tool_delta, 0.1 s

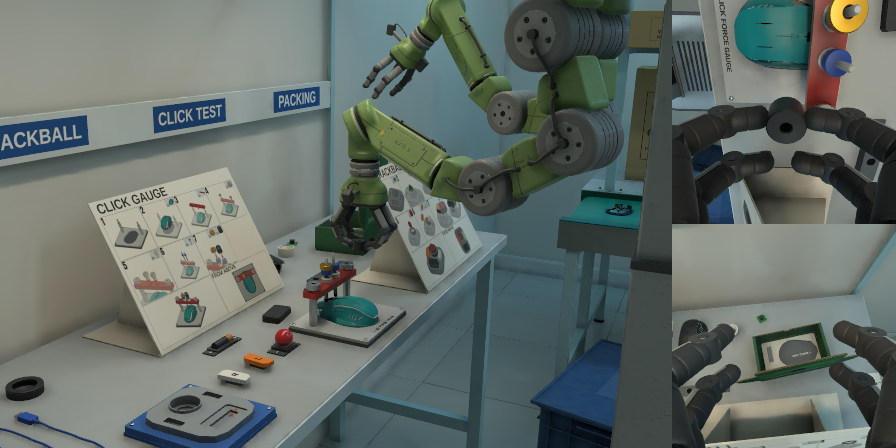R 115 134 1883, -57 74 35, 53 0 85, 74, tips 18 -45 146, 18 45 147, -18 45 147, -18 -45 147. L 60 422 1425, 0 100 1, -89 0 46, 21, tips 19 20 131, 18 -18 131, -18 -15 130, -18 14 130. Base. Camera 562, 0 25 97, 100 -1 0

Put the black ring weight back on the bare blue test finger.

R500500500500500500501t500500500i500500500m500499500r500500500 L511530469501500500485t500497499i500504498m500501500r500499500 B500500500
